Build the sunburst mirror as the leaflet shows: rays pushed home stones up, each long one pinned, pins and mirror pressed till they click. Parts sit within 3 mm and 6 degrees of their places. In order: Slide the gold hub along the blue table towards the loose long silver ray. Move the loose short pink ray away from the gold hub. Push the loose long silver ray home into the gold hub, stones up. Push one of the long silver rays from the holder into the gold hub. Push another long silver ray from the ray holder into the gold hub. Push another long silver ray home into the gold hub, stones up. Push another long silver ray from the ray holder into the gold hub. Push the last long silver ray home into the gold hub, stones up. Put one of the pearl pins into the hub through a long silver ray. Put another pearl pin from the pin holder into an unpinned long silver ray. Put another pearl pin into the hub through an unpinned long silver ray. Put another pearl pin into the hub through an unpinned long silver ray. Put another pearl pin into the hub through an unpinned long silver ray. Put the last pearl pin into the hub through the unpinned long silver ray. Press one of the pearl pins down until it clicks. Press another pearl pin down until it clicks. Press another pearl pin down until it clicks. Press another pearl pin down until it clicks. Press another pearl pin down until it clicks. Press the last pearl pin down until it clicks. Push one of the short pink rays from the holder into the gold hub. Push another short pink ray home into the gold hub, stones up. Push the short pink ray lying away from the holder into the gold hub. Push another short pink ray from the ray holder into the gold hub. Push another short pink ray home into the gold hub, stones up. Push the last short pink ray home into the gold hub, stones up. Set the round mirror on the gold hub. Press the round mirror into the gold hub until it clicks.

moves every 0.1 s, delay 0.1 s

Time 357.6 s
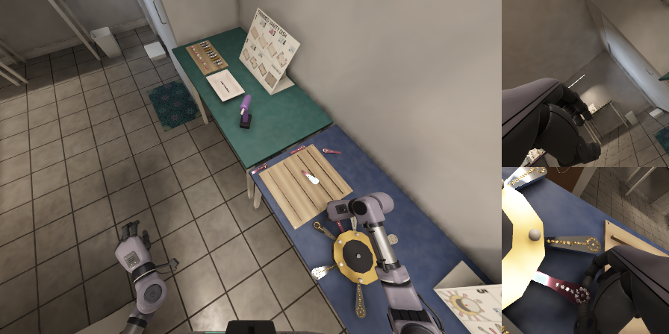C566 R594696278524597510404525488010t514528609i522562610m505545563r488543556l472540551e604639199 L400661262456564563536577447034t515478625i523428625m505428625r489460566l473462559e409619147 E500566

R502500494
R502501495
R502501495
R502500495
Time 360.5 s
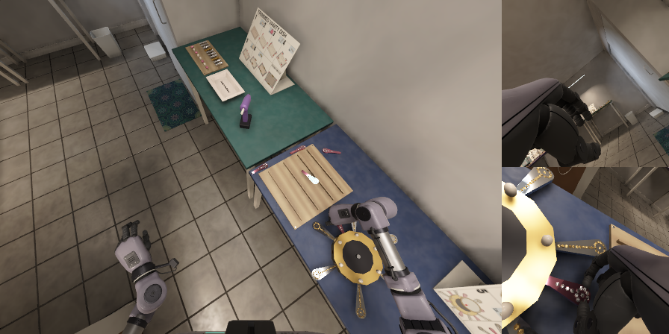C566 R596696274524597510404525487011t515528609i522563611m505545563r488543556l472540551e608636196 L400661262456564563536577447034t515478625i523428625m505428625r489460566l473462559e409619147 E500566

hold
Rt500500499i500501500
Rt500499499i500501500
Rt501495500i501505500m500500501
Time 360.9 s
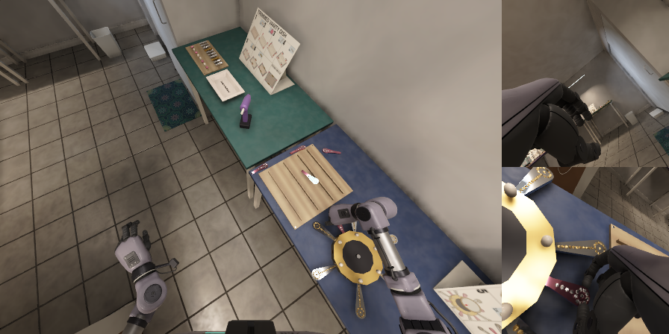C566 R596696274524597510404525488013t515527609i522564611m505545563r488543556l472540551e608636195 L400661262456564563536577447034t515478625i523428625m505428625r489460566l473462559e409619147 E500566

Rt501493499i501508499m500499505r500498505l500499504
Rt501495500i501506499m500500506r500497506l501497505
Rt500499500m500500506r500498508l501498506
R500497500m500500506l500499505
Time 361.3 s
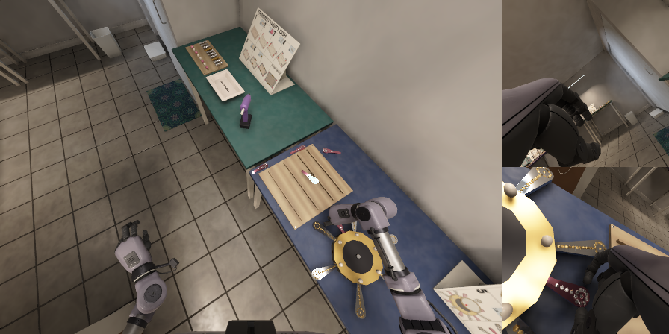C566 R596696274524596510404525488022t516521608i523571610m505544568r489540561l473538555e608636195 L400661262456564563536577447034t515478625i523428625m505428625r489460566l473462559e409619147 E500566

R499492500m500499505r500500504
R500485500l500500502
R500477500
R501476500i500499500
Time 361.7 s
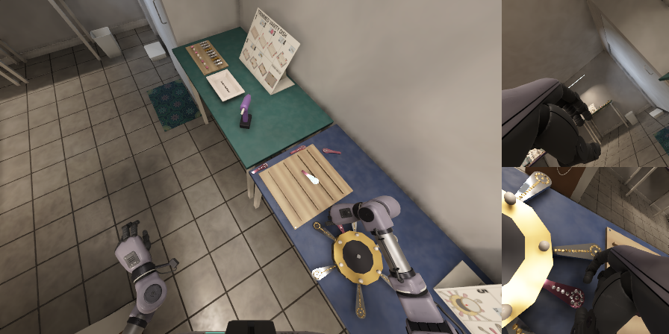C566 R596692274524596510404525488021t515521609i523572610m505543574r489540566l473538559e610633195 L400661262456564563536577447034t515478625i523428625m505428625r489460566l473462559e409619147 E500566

R501481500
R500489500
hold
hold
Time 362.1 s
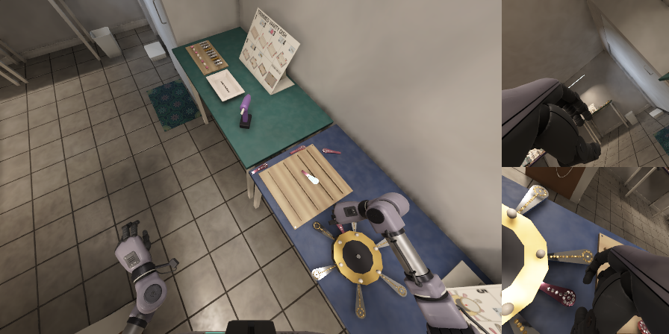C566 R596684274524596510404526488021t515521609i523571610m505543574r489540566l473538559e618627196 L400661262456564563536577447034t515478625i523428625m505428625r489460566l473462559e409619147 E500566

R500500500
hold
R500498500t500503500i500497500
R500495500t500507500i499493500
R500495502499501502500t500510500i499490500
